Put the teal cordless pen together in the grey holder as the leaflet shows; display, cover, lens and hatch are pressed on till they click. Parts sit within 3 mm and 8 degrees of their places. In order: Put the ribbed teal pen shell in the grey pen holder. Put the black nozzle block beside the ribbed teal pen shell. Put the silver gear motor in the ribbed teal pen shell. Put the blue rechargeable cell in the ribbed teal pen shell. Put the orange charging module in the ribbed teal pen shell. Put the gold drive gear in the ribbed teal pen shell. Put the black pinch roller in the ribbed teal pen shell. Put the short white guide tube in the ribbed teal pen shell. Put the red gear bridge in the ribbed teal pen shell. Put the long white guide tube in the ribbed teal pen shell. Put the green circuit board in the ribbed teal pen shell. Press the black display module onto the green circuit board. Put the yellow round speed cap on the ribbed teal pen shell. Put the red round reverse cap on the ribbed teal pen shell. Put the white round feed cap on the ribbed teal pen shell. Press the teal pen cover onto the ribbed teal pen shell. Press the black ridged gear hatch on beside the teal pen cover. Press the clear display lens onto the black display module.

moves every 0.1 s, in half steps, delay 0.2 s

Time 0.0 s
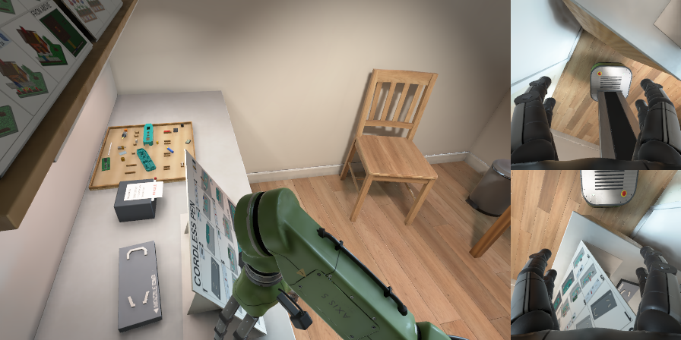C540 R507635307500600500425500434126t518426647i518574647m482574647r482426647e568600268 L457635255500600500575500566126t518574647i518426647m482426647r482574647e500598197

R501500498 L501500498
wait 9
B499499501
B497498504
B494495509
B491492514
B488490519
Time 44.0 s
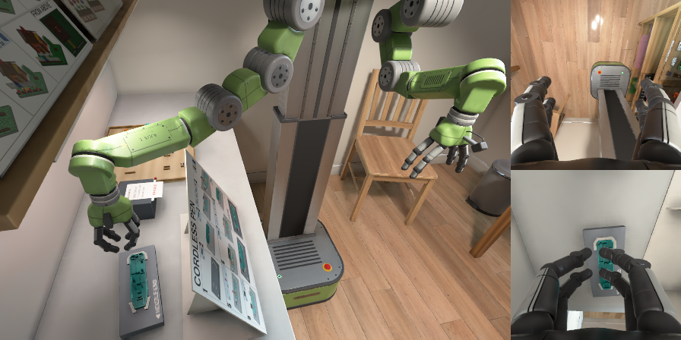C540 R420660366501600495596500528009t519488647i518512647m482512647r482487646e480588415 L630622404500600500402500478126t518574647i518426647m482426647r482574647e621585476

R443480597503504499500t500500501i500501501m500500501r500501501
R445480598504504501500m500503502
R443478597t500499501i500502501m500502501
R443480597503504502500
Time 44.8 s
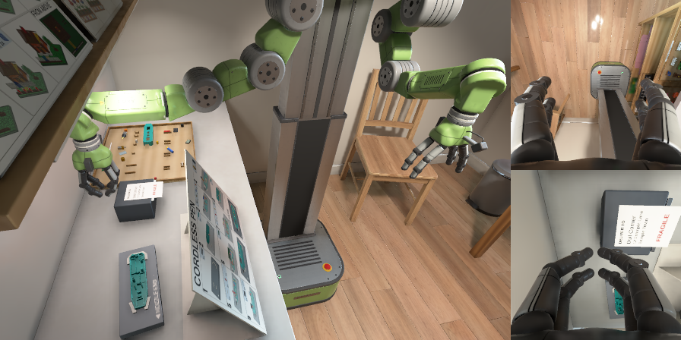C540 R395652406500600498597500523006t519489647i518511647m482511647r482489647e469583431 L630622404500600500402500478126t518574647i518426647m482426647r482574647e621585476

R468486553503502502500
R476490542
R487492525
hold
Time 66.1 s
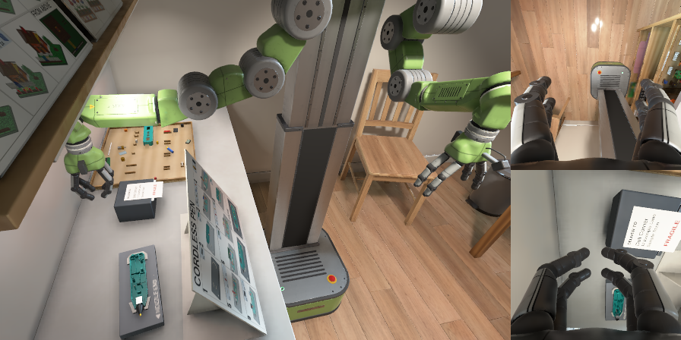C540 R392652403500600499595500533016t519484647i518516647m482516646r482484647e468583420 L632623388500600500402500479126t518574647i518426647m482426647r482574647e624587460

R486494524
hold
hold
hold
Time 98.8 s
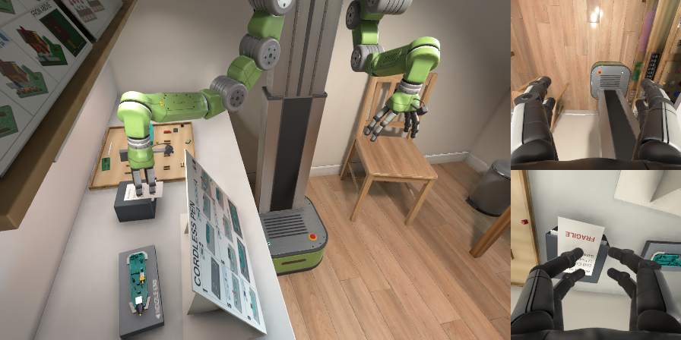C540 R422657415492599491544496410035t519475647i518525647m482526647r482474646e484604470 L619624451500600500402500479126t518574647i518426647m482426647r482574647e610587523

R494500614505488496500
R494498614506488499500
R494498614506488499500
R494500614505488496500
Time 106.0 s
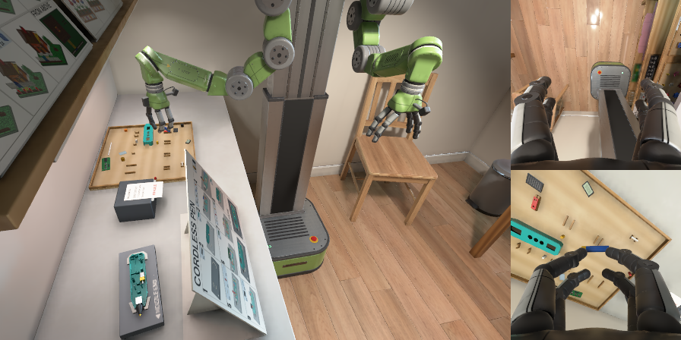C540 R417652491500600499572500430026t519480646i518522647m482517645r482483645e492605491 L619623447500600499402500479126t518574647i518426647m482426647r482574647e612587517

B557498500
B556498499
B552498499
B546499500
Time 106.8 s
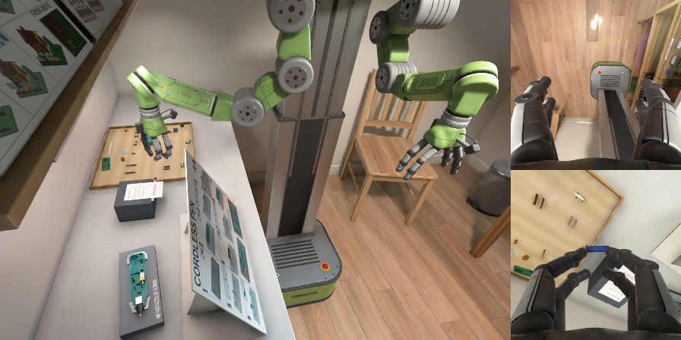C540 R424652450500600500571500430026t519480646i518522647m482517645r482483645e500605450 L627624405500600500402500480126t518574647i518426647m482426647r482574647e619587476

hold
hold
hold
hold
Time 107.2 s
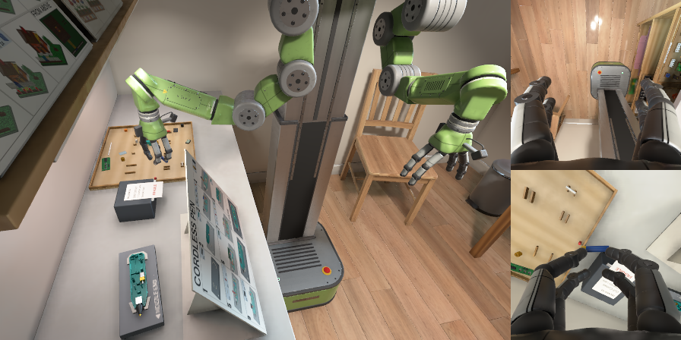C540 R425652444500600500571501430026t519480646i518522647m482517645r482483645e500605446 L628624399500600500402500480126t518574647i518426647m482426647r482574647e620587472

hold
hold
hold
hold
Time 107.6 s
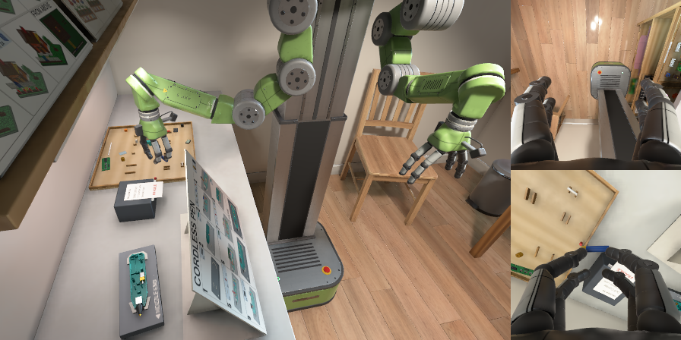C540 R425652445500600500571500430026t519480646i518522647m482517645r482483645e500605446 L628624400500600500402500480126t518574647i518426647m482426647r482574647e620587472

hold
R502492479500502500500
R502486453500504500500
R499492425500508500500
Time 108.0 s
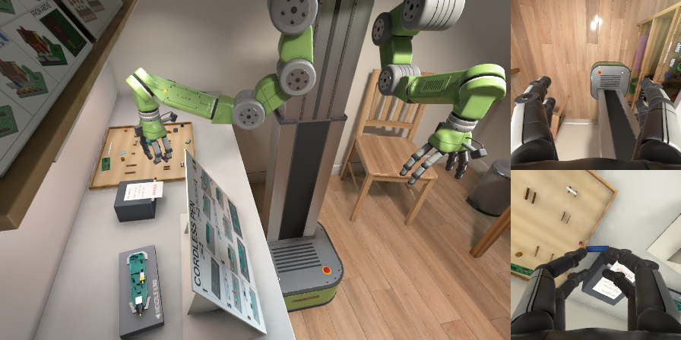C540 R425652445500600500571500430026t519480646i518522647m482517645r482483645e501605446 L628624400500600500402500480126t518574647i518426647m482426647r482574647e620587472

R498504405498512499500
R499510393498516499500
R498512388499518502500
R497514385499518502500t500504499i500494498m500499500r500501500
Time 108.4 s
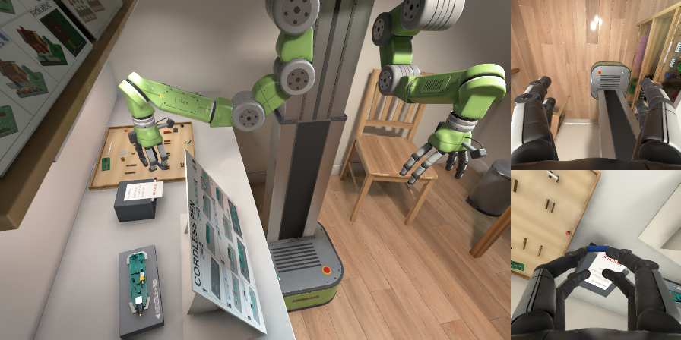C540 R425651431500600500567500426026t519480646i518522647m482517645r482483645e499605442 L628624400500600500402500480126t518574647i518426647m482426647r482574647e620587472

R497514385497518501500t500505498i500493497m500498499r500503499
R497512385497518501500t500506498i500492497m500497499
R497512385497516501500t500507498i500491497m500496499r500504499
R496514387497516501500i500490497
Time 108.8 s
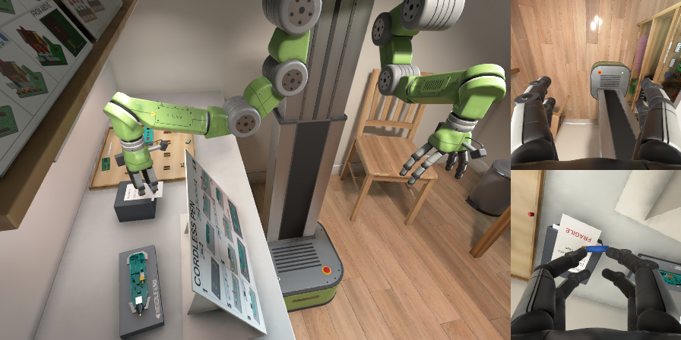C540 R424654409500600501558501419026t519480647i518522647m482517645r482483645e494606434 L628624400500600500402500480126t518574647i518426647m482426647r482574647e620587472

R496514387497518501500
R496514390497518501500
R495516396497516501500
R496520408497514501500
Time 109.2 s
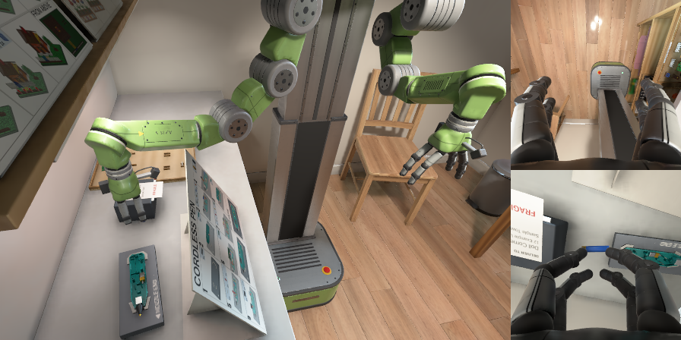C540 R423658382500600501546500411026t519480647i518522646m482513644r482487644e487603423 L628624400500600500402500480126t518574647i518426647m482426647r482574647e620587472

R497524421497512501500
R499534447498510503500
R498538470498508503500
R501538488497504501500
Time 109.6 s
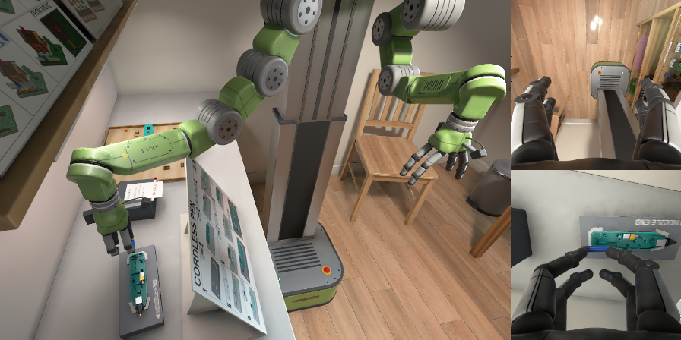C540 R422662364501600501538500407026t519480647i518522646m482513644r482488644e480596411 L628624400500600500402500480126t518574647i518426647m482426647r482574647e620587472

R500528500
R501516506
R501504503t500506498i500492498m500501500r500499500
Rt500504499i500495499m500504501r500496501
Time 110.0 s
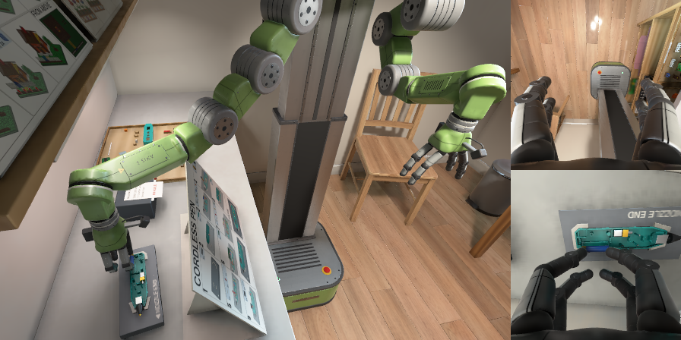C540 R422671357501600500534500406026t519480647i518522646m482513644r482488644e478593407 L628624400500600500402500480126t518574647i518426647m482426647r482574647e620587472

Rt500503499m500505502r500495502
Rm500504501r500496501
hold
hold
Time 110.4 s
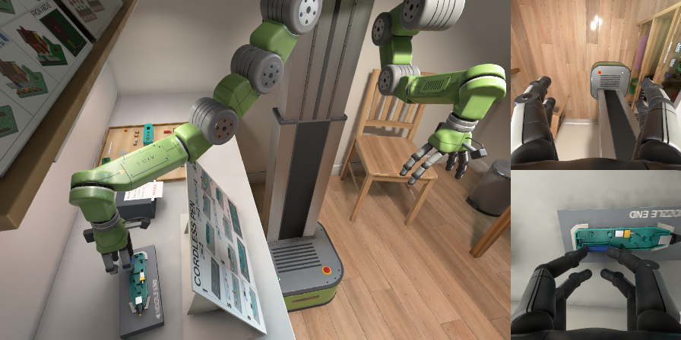C540 R422672357500600500533500406026t519480647i518522646m482515645r482485645e479594407 L628624400500600500402500480126t518574647i518426647m482426647r482574647e620587472

hold
R499498502
R499502502500498500500
R500506500
R502508501
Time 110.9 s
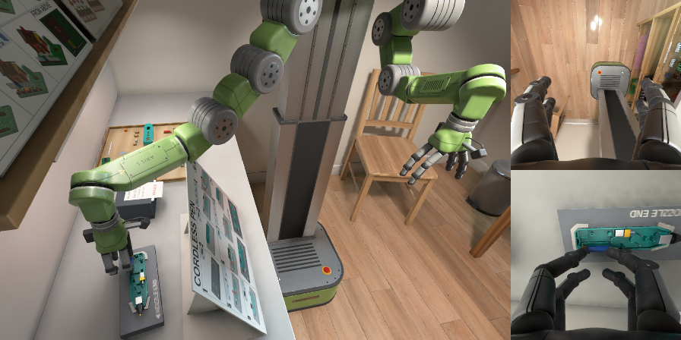C540 R421672357500600500534500406026t519480647i518522646m482517645r482483645e478594407 L628624400500600500402500480126t518574647i518426647m482426647r482574647e620587472

R501510503
R501508503
R502504501
hold
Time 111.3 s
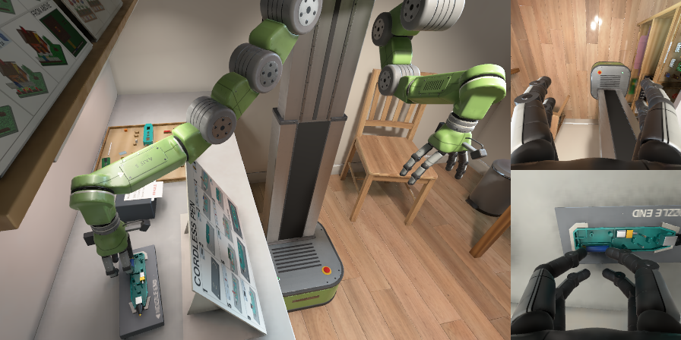C540 R421674357500600500534500406026t519480647i518522646m482517645r482483645e478593406 L628624400500600500402500480126t518574647i518426647m482426647r482574647e620587472

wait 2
Ri500496499
Rt500500499i500498500m500503501r500497501
Rt500497500i500501500m500506501r500494501
Rt500496500i500502500r500494501
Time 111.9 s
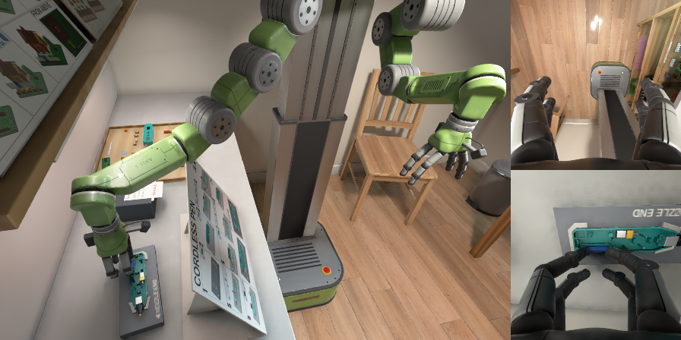C540 R421675357500600500534500406026t519480647i518522647m482517645r482483645e477592406 L628624400500600500402500480126t518574647i518426647m482426647r482574647e620587472

Rt500496501m500504501
Rt500495501i500501500
R502496504
R501492506t500495501
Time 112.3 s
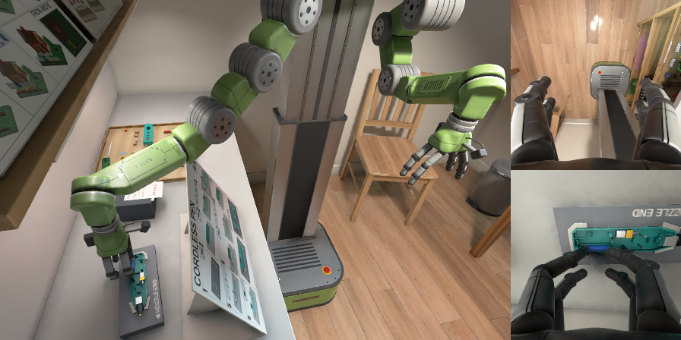C540 R421675357500600500534500406029t519479646i518524647m482523646r482477646e477592406 L628624400500600500402500480126t518574647i518426647m482426647r482574647e620587472

R501486506
R501480503t500495501
R502480501t500499500
Rt500502500
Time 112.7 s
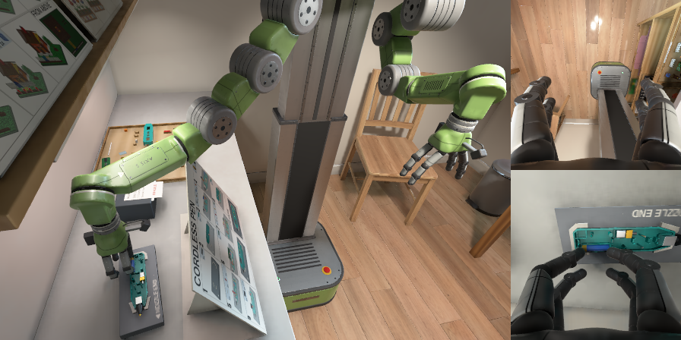C540 R421673357500600500534500406033t519475647i518524647m482524647r482477646e478593407 L628624400500600500402500480126t518574647i518426647m482426647r482574647e620587472

hold
hold
hold
R498474511500498500500t500506500i500495500m500495500r500504501
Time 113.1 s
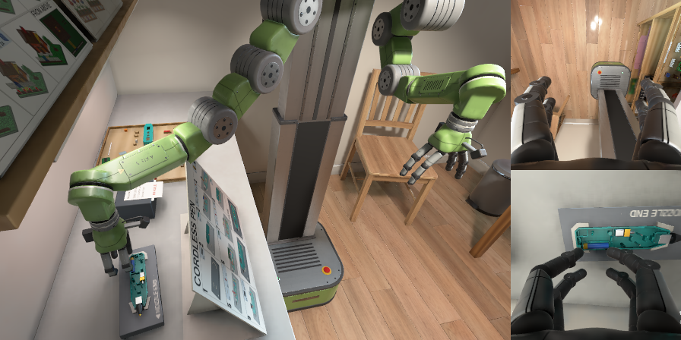C540 R421671357500600500534500406033t519475647i518524647m482524647r482477646e478593407 L628624400500600500402500480126t518574647i518426647m482426647r482574647e620587472

R490454522500492500500
R478452548499476502500t500506500i500495500m500495500r500504500
R466464573500460500500t500506500i500495500m500495500r500506500
R455472593500450500500t500506500i500495500m500495500r500506500
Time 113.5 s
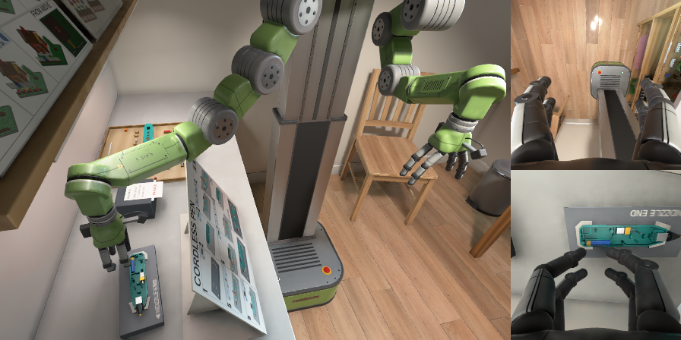C540 R420667359500600500537500407025t519480647i518521647m482521647r482479647e479594408 L628624400500600500402500480126t518574647i518426647m482426647r482574647e620587472

R449476598502446501500t500506500i500495500m500495500r500505500
R448480600503446499500t500505500i500495500m500495500r500506500
R448480600503446499500i500495500m500495500r500505500
R450480601500446500500t500504498i500495498m500495498r500506498
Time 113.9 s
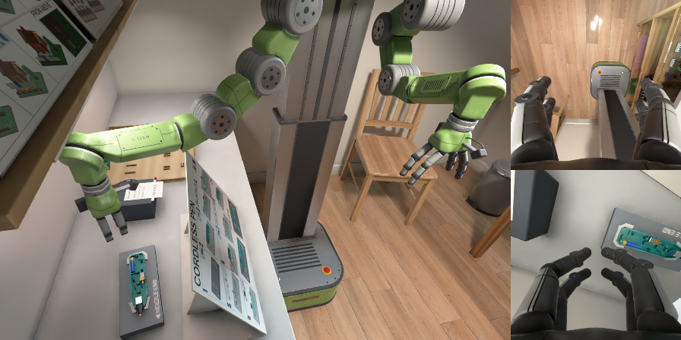C540 R412661373500600499562500421014t519486647i518516647m482516647r482484647e477596417 L628624400500600500402500480126t518574647i518426647m482426647r482574647e620587472

R451482602500446500500t500500499i500497500m500498500r500502500
R450480601502446501500t500499500i500499500m500499500
R448480600502446501500
R450482597502448501500
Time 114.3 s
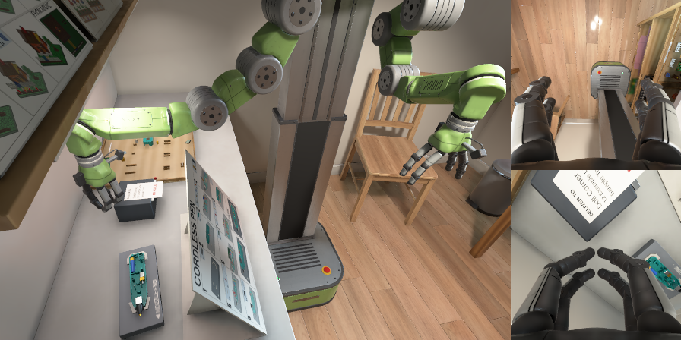C540 R400657397500600499590499455002t519492646i518510646m482510646r482491646e472594426 L628624400500600500402500480126t518574647i518426647m482426647r482574647e620587472

R456482588502450501500
R461484577502456501500
R466486569502462501500
R473488559502470501500
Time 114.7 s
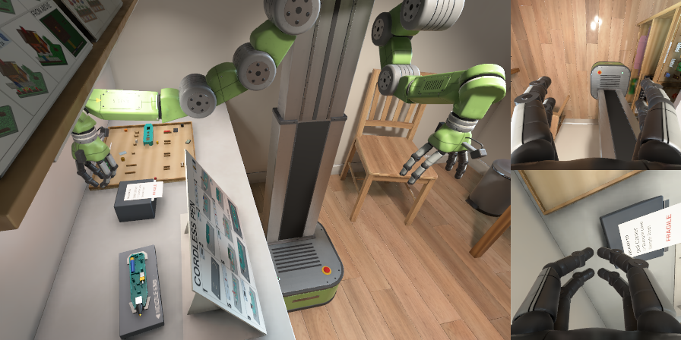C540 R389653417500600500600500492004t519490647i518510646m482510646r482490647e464589434 L628624400500600500402500480126t518574647i518426647m482426647r482574647e620587472

R480490544499476502500
R488494526499486502500
hold
hold
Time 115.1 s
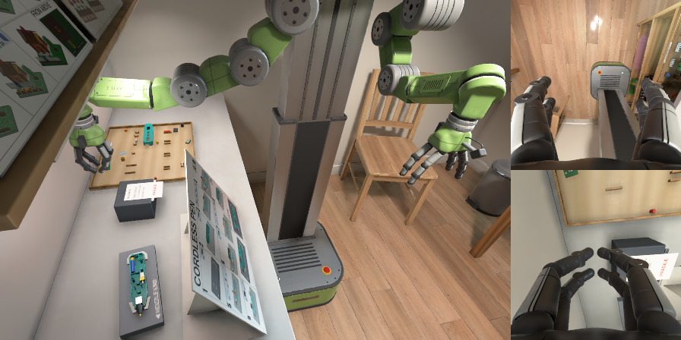C540 R382651429500600500599500516004t519490647i518510646m482510646r482490647e459584439 L628624400500600500402500480126t518574647i518426647m482426647r482574647e620587472

hold
hold
hold
R503496499
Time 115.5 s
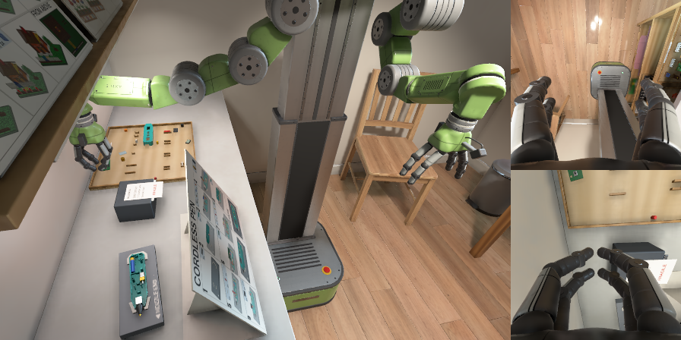C540 R382651431500600500598500518004t519490647i518510646m482510646r482490647e459584439 L628624400500600500402500480126t518574647i518426647m482426647r482574647e620587472

hold
R503498499
hold
R503498499
hold
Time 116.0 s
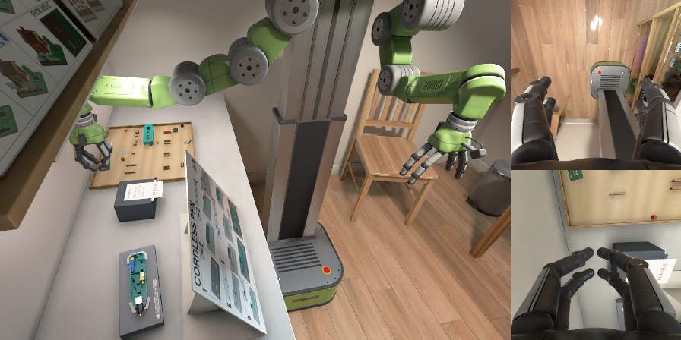C540 R382651430500600500598500518004t519490647i518510646m482510646r482490647e459584439 L628624400500600500402500480126t518574647i518426647m482426647r482574647e620587472

B496500500
B489500500
B480500501
B471500501
B463500501
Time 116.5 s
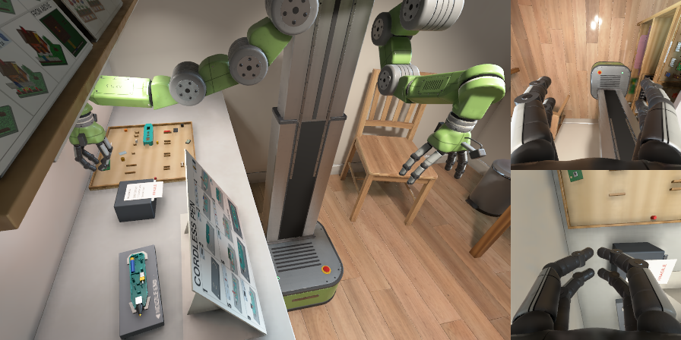C540 R382651431500600500598500518004t519490647i518510646m482510646r482490647e458584441 L627624400500600500402500480126t518574647i518426647m482426647r482574647e619587474

B456500501
B451500501
B446501501
B441501501
